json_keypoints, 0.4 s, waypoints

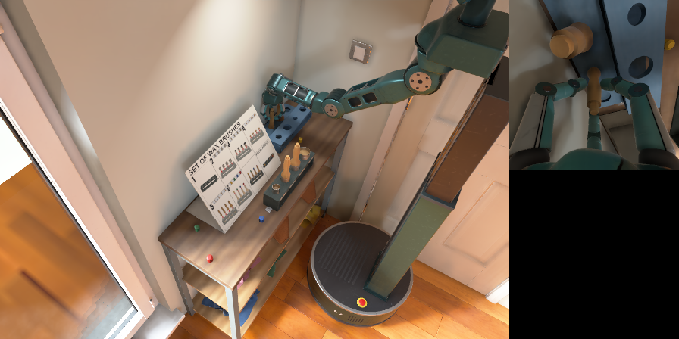R 631 -82 86, -1 0 -100, -63 78 0, 25, tips 0 -22 151, 17 10 151, -18 10 151. Base. Camera 18 1042 1233, 34 -54 -77, -84 -54 1
{"arm": {"points": [631.8, -82.2, 205.8, 645.3, -99.6, 85.7, 617.0, -64.6, 85.9], "thumb": [0.0, -22.0, 151.3], "index": [17.4, 10.1, 151.0], "middle": [-17.5, 10.1, 151.0]}, "base": [0.0, 0.0, 0.000]}

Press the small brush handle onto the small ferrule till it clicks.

{"arm": {"points": [631.0, -82.4, 180.9, 648.1, -103.8, 60.9, 613.7, -61.2, 60.9], "thumb": [0.0, -25.4, 152.7], "index": [22.4, 13.1, 152.9], "middle": [-22.0, 13.2, 152.9]}}
